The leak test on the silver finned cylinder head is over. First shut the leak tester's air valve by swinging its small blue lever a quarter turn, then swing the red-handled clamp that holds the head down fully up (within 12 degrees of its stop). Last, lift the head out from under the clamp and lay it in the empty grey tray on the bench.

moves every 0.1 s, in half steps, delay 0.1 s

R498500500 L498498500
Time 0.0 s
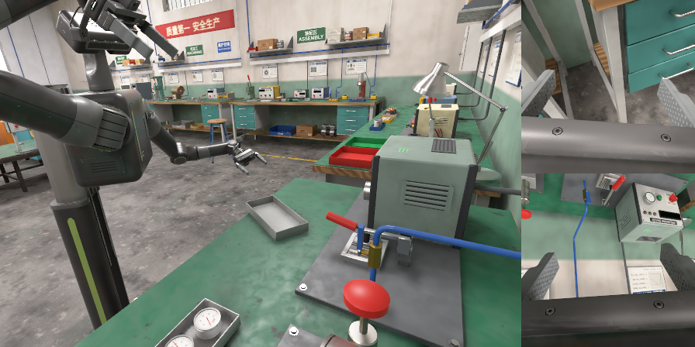C520 R455487401571570497509495599110e388487347 L489613589562537431422522441110e389590597

hold
R496504502500498502500
R493510505501496508500
R493516511501494512500
R491522515501490516500
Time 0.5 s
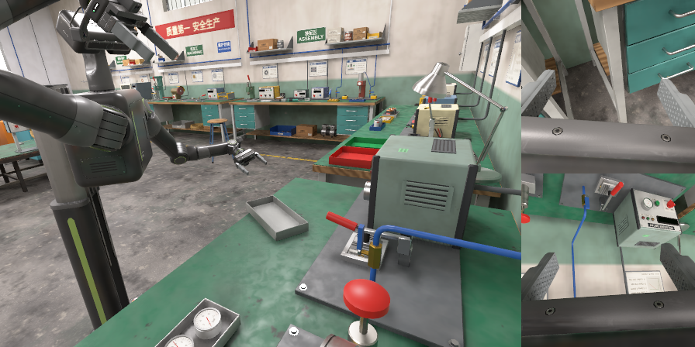C520 R454489402568573499507495600110e388487347 L489613589562537431422522441110e389590597

R486528521502488522500
R482534526504486526500
R477536530505482531500
R473538534509480533500
R468538539513478537500
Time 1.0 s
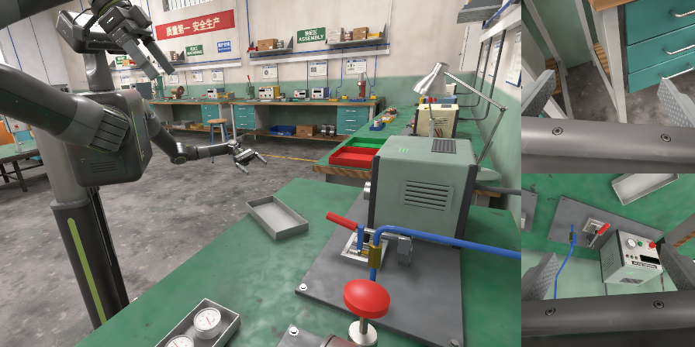C520 R450497409548587509495492600110e388483349 L489613589562537431422522441110e389590597

R462536543514478541500
R456530546516478544500
R453522552522476544500
R451512556528478547500
R453502556532480549500
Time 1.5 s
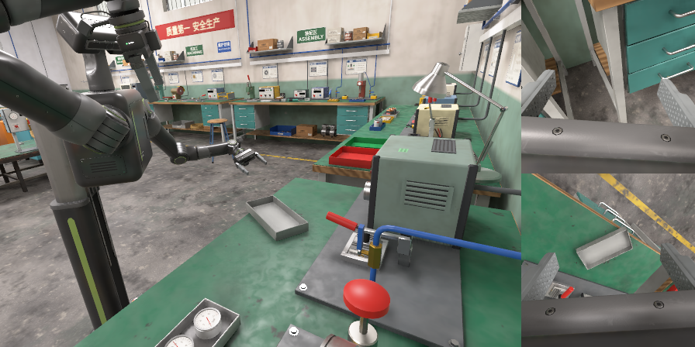C520 R439506422506595531481470594110e391478352 L489613589562537431422522441110e389590597

R456490558536482549500
R460478561540486550500
R470464562546490548500
R484452561550496549500
R501444556550502549500
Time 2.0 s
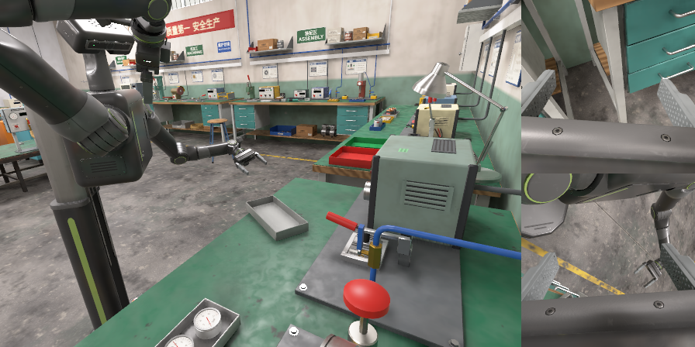C520 R430500439461569561493431572110e397472356 L489613589562537431422522441110e388590597

R519438554552508547500
R540434550554516543500
R562436542552524543500
R583442532550530543500
R602450521548538541500
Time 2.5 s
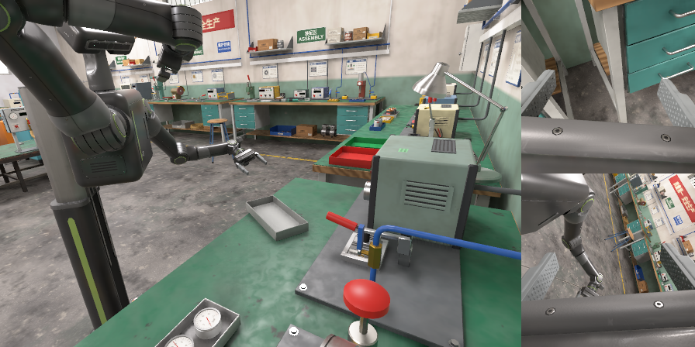C520 R441484453454511588535411530110e407466362 L489613589562537431422522441110e388590597

R619462511543544538500
R631478498539548538500
R638496485535552535500
R641516473529554535500
R642534461523556534500
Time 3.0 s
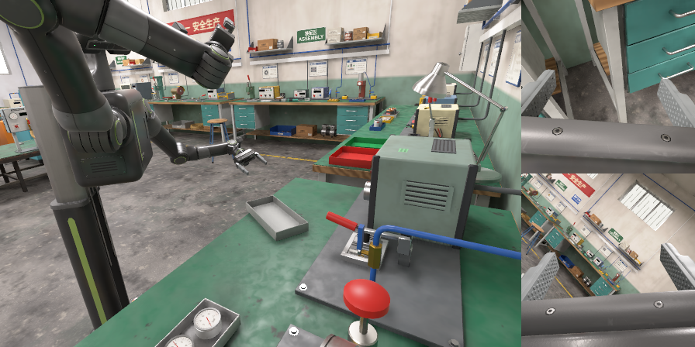C520 R477478453499467594565428475110e419465367 L489613589562537431422522441110e388590597

R637550450517556534500
R628566441511556533500
R615578434507556533500
R601586427505554533500
R587592424501550532500
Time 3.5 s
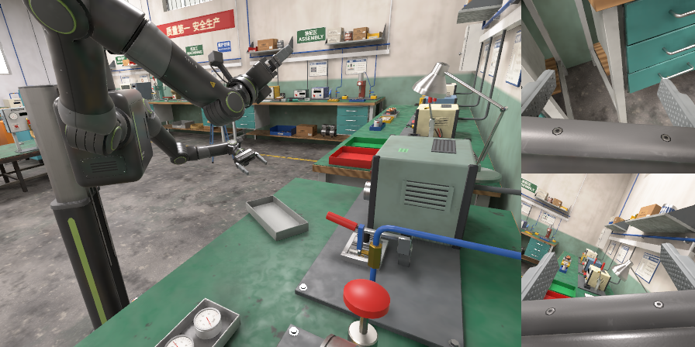C520 R513496438556465575559454434110e431467370 L489613589562537431422522441110e388590597

R571596422499546530500
R557596423497544528500
R545592426496540526500
R532586431494536526500
R520580438494532524500
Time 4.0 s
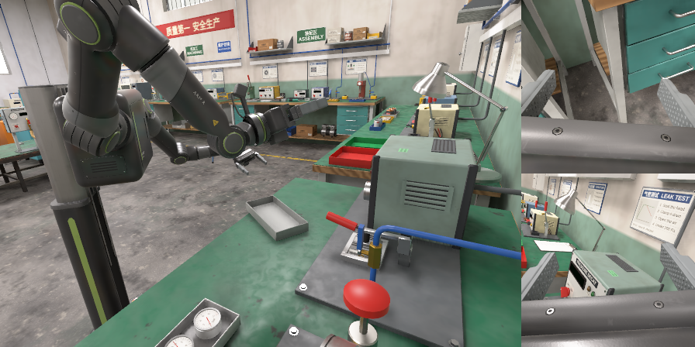C520 R531523417588486545538465414110e440472373 L489613589562537431422522441110e388590597

R511572443494528522500
R507562450494524518500
R504552458497518514500
R501540466497514512500
R498528474497512510500
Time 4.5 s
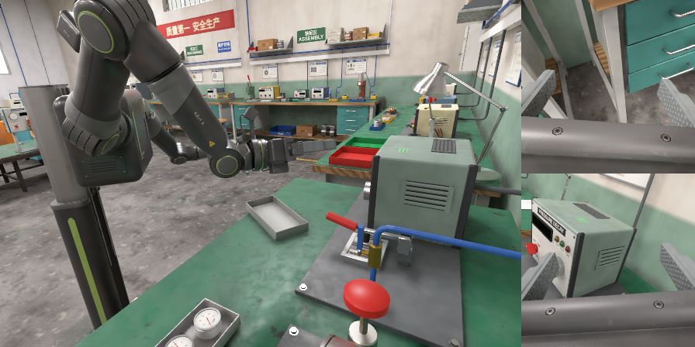C520 R534541403597503525524466409110e446476374 L489613589562537431422522441110e388590597

R497516484497508506500
R497506494
hold
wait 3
R496496500
R494496499
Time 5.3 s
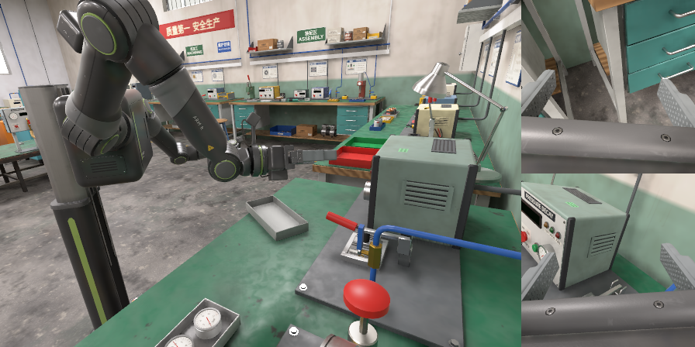C520 R534544400598507520521466409110e447477374 L489613589562537431422522441110e388590597

hold
hold
hold
R503506494507508507460
R509518489515518513460
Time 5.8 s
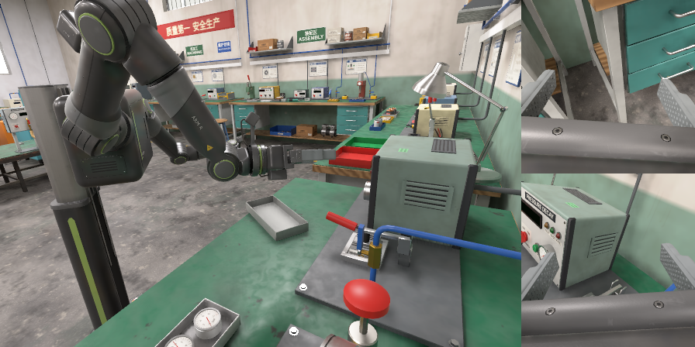C520 R533544400598507520521466409110e446477374 L489613589562537431422522441110e388590597

R511524487516522518460
R507516489511516513460
R501504494504506504460
R498498496500500500460
R498498498500500500460
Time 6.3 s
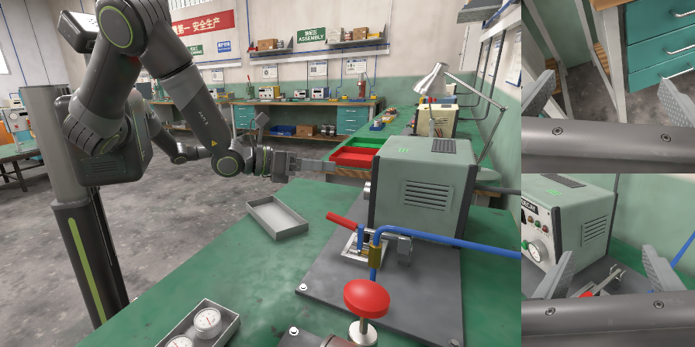C520 R536549398598516508512477403064e450475381 L490614589562537431422521441110e388590597

R498498500500500500460
R496498500500500500465
hold
hold
hold
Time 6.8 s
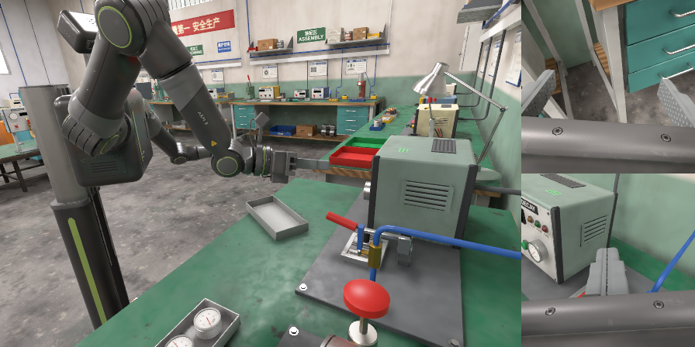C520 R536549398598516508512477403000e450475380 L489613589562537431422521441110e388590597

R498498500
R498496500502498500500
R500494500504496500500
R500490502506494503500
R498484504508492503500
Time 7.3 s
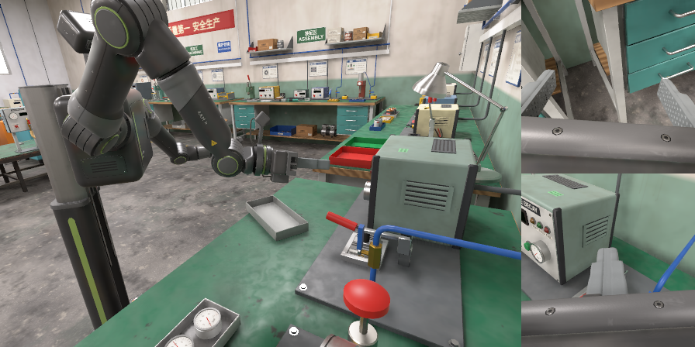C520 R536548398598517511514479403000e449475379 L489613589562537431422522441110e388590597

R496482504510490505500
R496480502512488505500
R494480501511484507500
R490480501511482507500
R488480499511484509500
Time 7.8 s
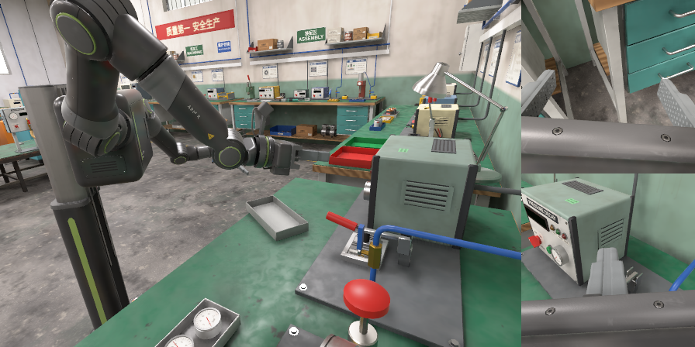C520 R536543399595520524526490404000e440476369 L489613589562537431422522441110e388590597

R486484495509484509500
R483488490507482511500
R481494486503484512500
R482500480501488512500
R482510474499492514500
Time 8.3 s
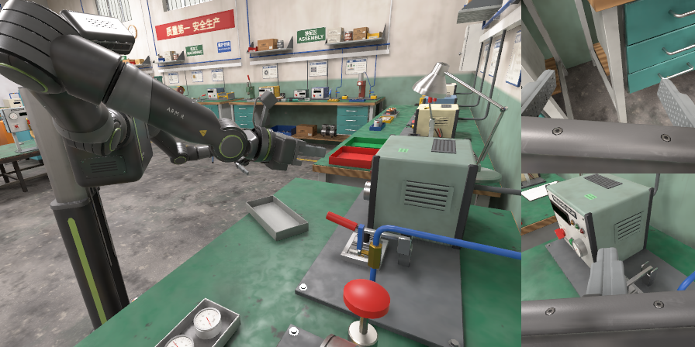C520 R533541397588528539541499409000e427486353 L489613589562537431422522441110e388590597

R487520469495496514500
R491528465493500515500e477592462
R498536462493504515500
R506544456493512515500
R512548455492518517500
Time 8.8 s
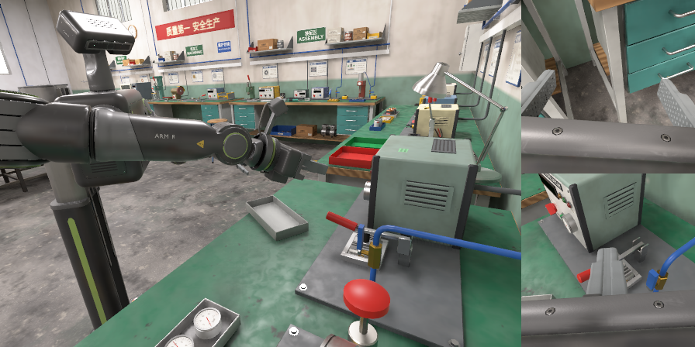C520 R532549387583542538541501409000e419511341 L489613589562537431422522441110e388590597

R518550457492522519500
R524552462492526519500
R527550468494530518500
R528548476496534518500
R526544484498536518500
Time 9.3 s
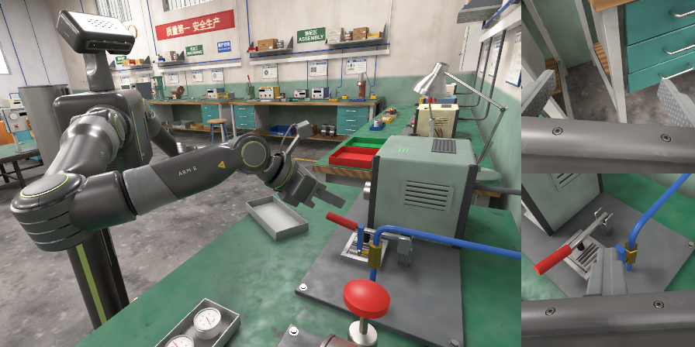C520 R539563377580558515518501402000e426541342 L490613589562537431422522441110e388590597

R525538494498538518500
R520532502500538518500
R515526513500536518500
R510518521501536516500
R508512527503534514500
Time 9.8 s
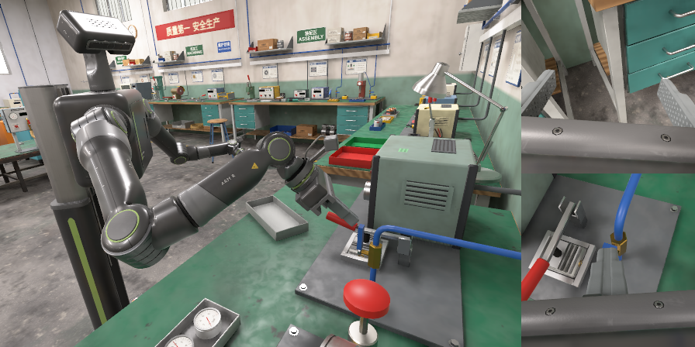C520 R546573378570571489483502401000e443563358 L490613589562537431422522441110e388590597

R501508530503532514500
R497504534503530514500
R495500534503526512500
R493498531503522510500
R493496528501518508500
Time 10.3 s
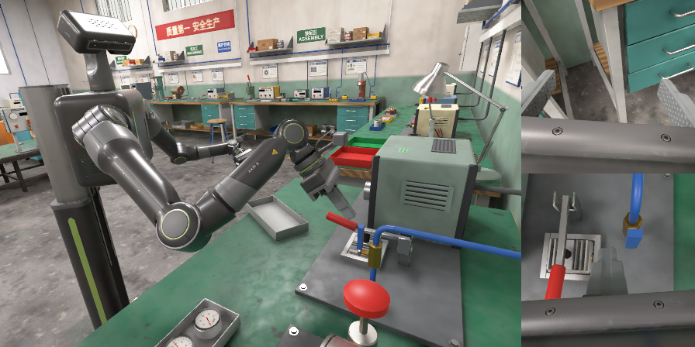C520 R546575386555579474456501410000e458570376 L490613589562537431422522441110e388590597

R494494524501514506500
R492494517502510504500
R493496511502506502500
R496498504500504500500
hold
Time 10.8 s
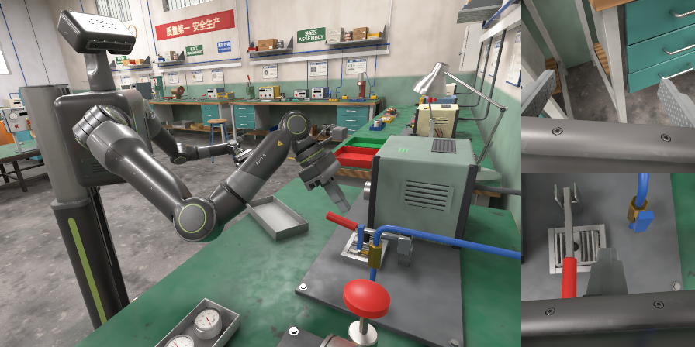C520 R545574392549582470447500415000e463571385 L489613589562537431422522441110e388590597

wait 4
R498500500
hold
hold
R498498498
R498500498
Re500498504 L498492500e506494499
Re497494506 L498486500e506486499
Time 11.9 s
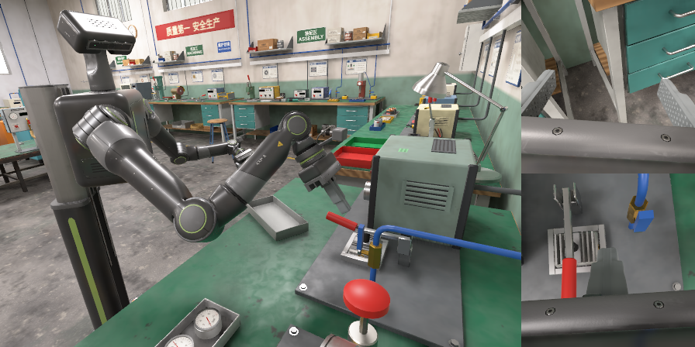C520 R545574391549582469447500415000e463572386 L489613589562537431422521441110e388590597

Re495492506 L498480500e506482497
R498500500e495490508 L498476498e506478497
Re493488507 L498470498e506472497
Re491484507 L498466500e506468497
Re489482507 L498464500e506464499
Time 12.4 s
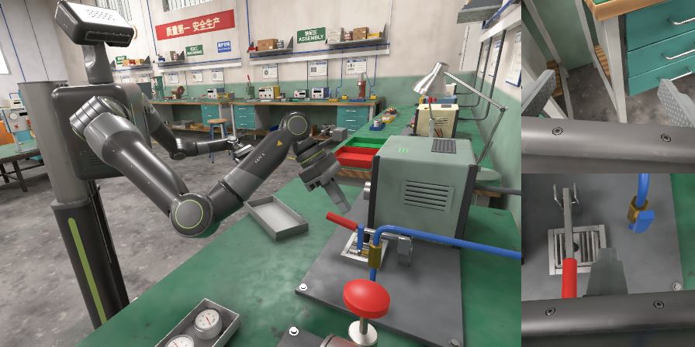C520 R545574391549582469447500415000e461569386 L490607589562537431422522441110e388585597

Re489480509 L498462500e506462497
Re487480509 L498458500e506460499
Re489480509 L498456498e506460499
Re489478509 L498456498e506460499
Re489478511 L498458500e506460499
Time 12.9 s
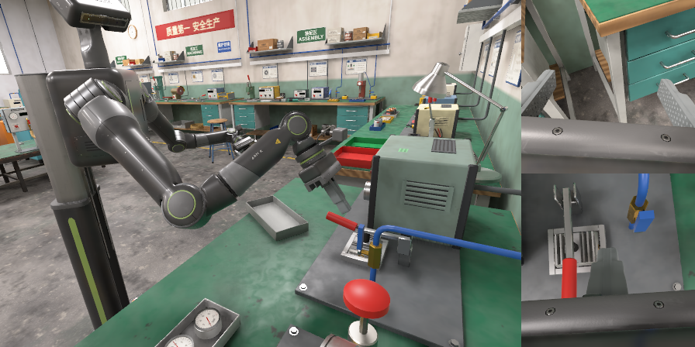C520 R545574391549582469447500415000e457564387 L490596589562537431422522441110e388574597

Re489478511 L498460500e506460499
Re489476509 L498462500e506460497
Re491476511 L498464500e506462497
Re493480509 L498468500e506468497
Re495482508 L498472498e506474499
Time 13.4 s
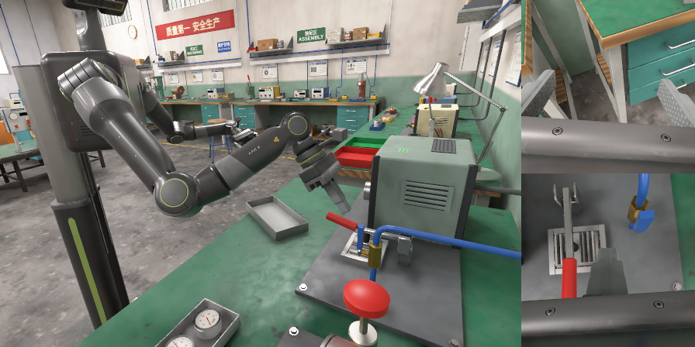C520 R545574391549582469447500415000e454558389 L490586589562537431422522441110e388563597

R498496500e497484508 L498476498e506478499
Re499488506 L498482500e506484499
L498488500e506490499
hold
hold
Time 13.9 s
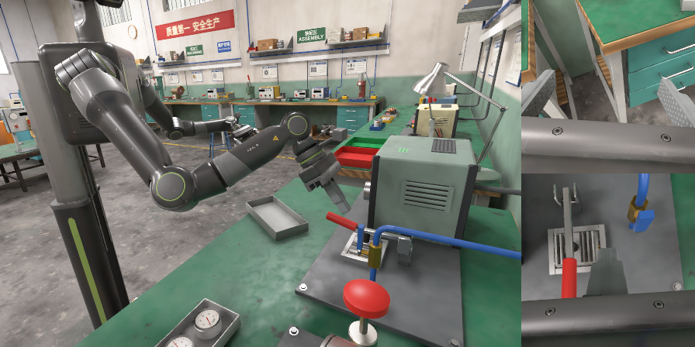C520 R545574392549582469447500415000e452555390 L490581589562537431422521441110e388558597

hold
R518502476
R537506451
R536508441
R520506440
R495500443502498500500
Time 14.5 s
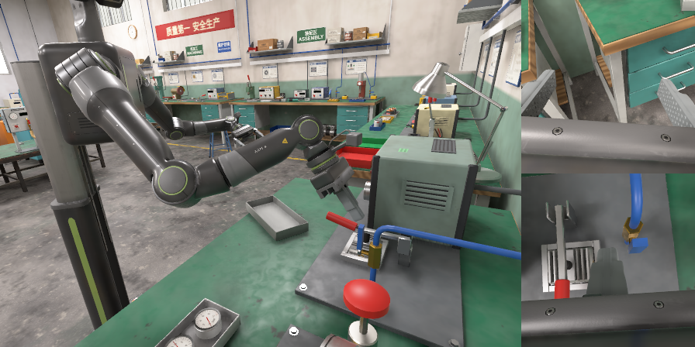C520 R551576383548582469447500415000e455550388 L490581589562537431422522441110e388558597

R475498449
R463506440
R458520430496504502500 L495494493
R456540430 L495492488
R462556436
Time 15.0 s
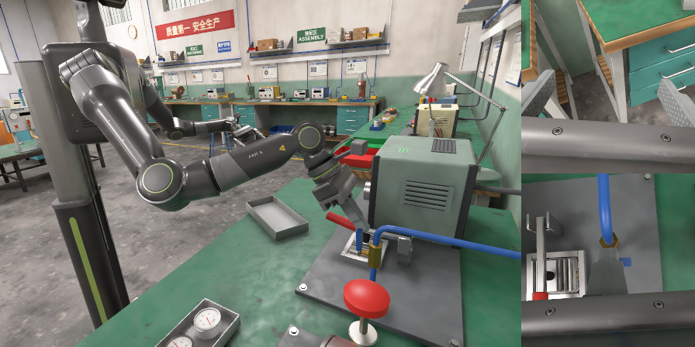C520 R549577374551582473449503414000e449548377 L489582590562537431422521441110e387558597

R470560451 L501496492
R481554468 L502498496
R486542477 L500498498
R490532483 L498496500
hold
